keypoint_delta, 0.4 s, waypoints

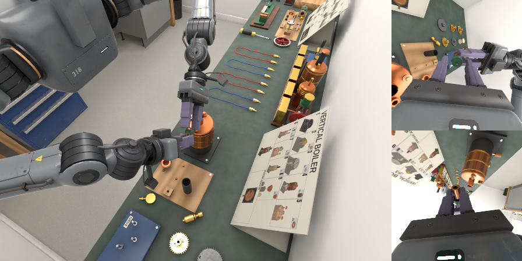R -40 505 314, 56 59 58, -83 44 35, 18. L -26 492 359, -11 51 -85, -55 -75 -37, 42. Base. Camera 779, -2 82 57, 100 2 0

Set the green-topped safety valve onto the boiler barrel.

R500501499485507507514491494 L497508486501500500501499500 B500500500
